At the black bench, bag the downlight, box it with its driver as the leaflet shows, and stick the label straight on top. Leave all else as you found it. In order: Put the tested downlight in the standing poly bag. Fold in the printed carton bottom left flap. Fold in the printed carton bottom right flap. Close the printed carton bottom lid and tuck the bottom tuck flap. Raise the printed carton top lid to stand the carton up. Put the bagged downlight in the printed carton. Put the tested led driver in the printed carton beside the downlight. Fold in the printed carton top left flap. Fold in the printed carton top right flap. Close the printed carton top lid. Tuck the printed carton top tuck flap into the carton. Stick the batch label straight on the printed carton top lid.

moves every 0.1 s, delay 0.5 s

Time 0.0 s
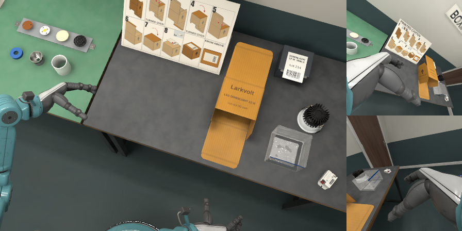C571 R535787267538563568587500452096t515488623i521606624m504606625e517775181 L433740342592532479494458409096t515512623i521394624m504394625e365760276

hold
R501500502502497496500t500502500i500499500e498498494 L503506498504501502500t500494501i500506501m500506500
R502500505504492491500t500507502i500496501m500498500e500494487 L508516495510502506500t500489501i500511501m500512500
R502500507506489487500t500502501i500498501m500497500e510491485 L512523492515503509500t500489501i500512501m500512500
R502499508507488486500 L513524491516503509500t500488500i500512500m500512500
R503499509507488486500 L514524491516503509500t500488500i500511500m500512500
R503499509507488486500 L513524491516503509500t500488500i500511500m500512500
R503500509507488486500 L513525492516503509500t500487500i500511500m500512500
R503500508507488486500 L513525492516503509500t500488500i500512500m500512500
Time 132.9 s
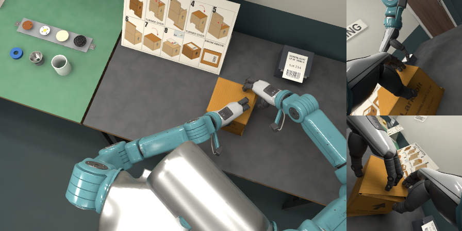C571 R566781362487598516440479577061t515509624i521585625m504585625e622734274 L551785347532591526428541443070t515496625i521411625m504411625e451776307

Lm501504501
hold
hold
Lm500504500
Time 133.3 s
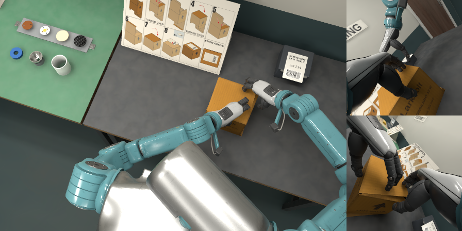C571 R566781362487598516440479577061t515509624i521585625m504585625e622734274 L551785347532591526428541444070t515496625i521411625m504411626e451776307

hold
hold
hold
hold
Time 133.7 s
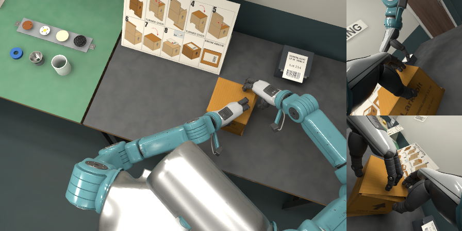C571 R566781362487598516440479577061t515509624i521585625m504585625e622734274 L551785347532591526428541444070t515496625i521411625m504411626e451776307

hold
hold
Lm501504501
hold
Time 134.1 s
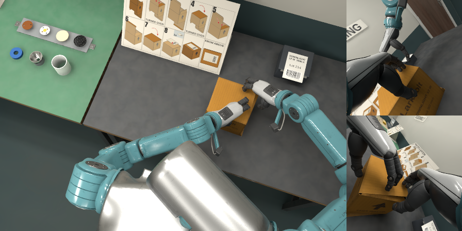C571 R566781362487598516440479577061t515509624i521585625m504585625e622734274 L551785347532591526428541444070t515496625i521411625m504411625e451776307

hold
hold
hold
hold
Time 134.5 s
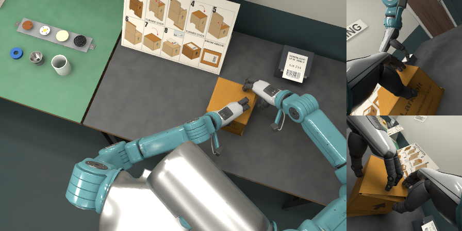C571 R566781362487598516440479577061t515509624i521585625m504585625e622734274 L551785347532591526428541444070t515496625i521411625m504411625e451776307

hold
hold
hold
Lm500504502
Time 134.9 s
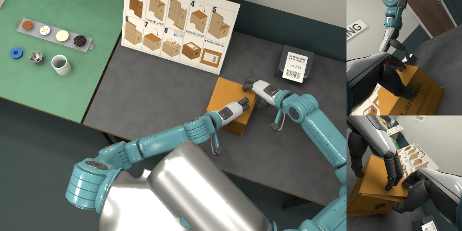C571 R566781362487598516440479577061t515509624i521585625m504585625e622734274 L551785347532591526428541443070t515496625i521411625m504410625e451776307

hold
hold
Lm500504501
hold
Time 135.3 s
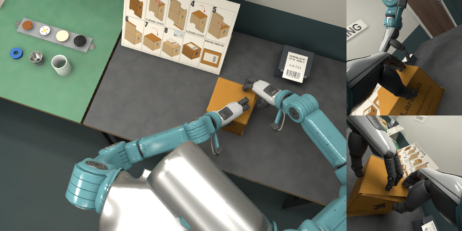C571 R566781362487598516440479577061t515509624i521585625m504585625e622734274 L551785347532591526428541443070t515496625i521411625m504410625e451776307

hold
hold
hold
hold
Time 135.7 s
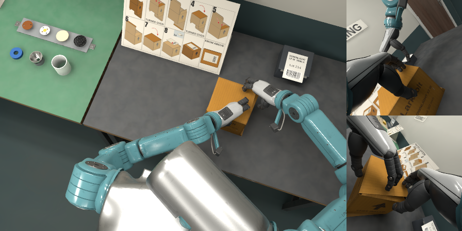C571 R566781362487598516440479577061t515509624i521585625m504585625e622734274 L551785347532591526428541444070t515496625i521411625m504411626e451776307

hold
hold
hold
Lm500503500
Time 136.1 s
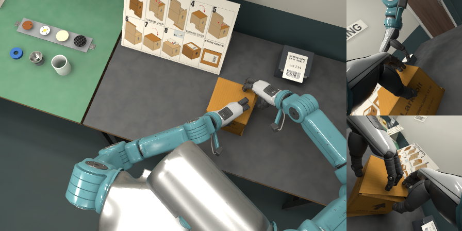C571 R566781362487598516440479577061t515509624i521585625m504585625e622734274 L551785347532591526428541444070t515496625i521411625m504411626e451776307

hold
hold
hold
hold
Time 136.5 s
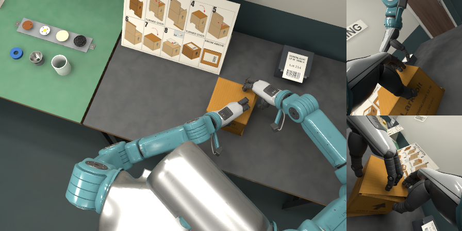C571 R566781362487598516440479577061t515509624i521585625m504585625e622734274 L551785347532591526428541444070t515496625i521411625m504411626e451776307

Lm501504501
hold
hold
hold
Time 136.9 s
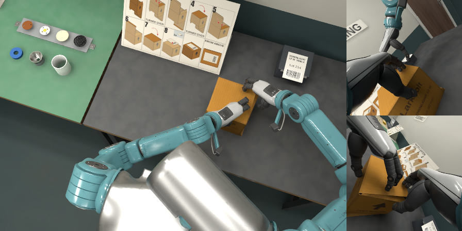C571 R566781362487598516440479577061t515509624i521585625m504585625e622734274 L551785347532591526428541444071t515496625i521411625m504410625e451776307

hold
hold
Lm500505502
hold
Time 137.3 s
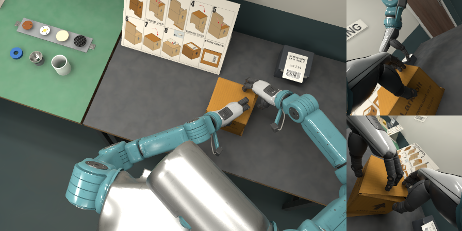C571 R566781362487598516440479577061t515509624i521585625m504585625e622734274 L551785347532591526428541443071t515496625i521411625m504410625e451776307

hold
hold
hold
hold
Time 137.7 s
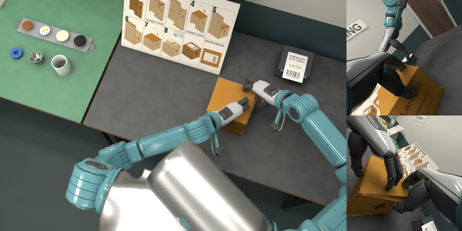C571 R566781362487598516440479577061t515509624i521585625m504585625e622734274 L551785347532591526428541443070t515496625i521411625m504410625e451776307

hold
hold
Lm500504500
hold
